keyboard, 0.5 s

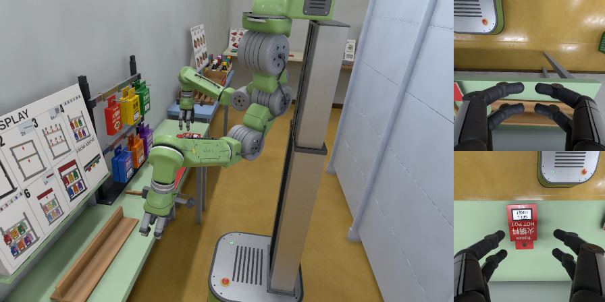R -176 602 1427, -1 100 0, -11 0 -99, 79, tips 19 -48 147, 18 48 146, -18 48 147, -18 -48 147. L -165 586 621, -17 99 2, -14 0 -99, 15, tips 18 15 130, 18 -15 131, -18 -15 131, -18 16 131. Base. Camera 698, 3 47 88, 100 -6 0

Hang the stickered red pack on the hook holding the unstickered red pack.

R> d8 f7 w12 x1 L> x1
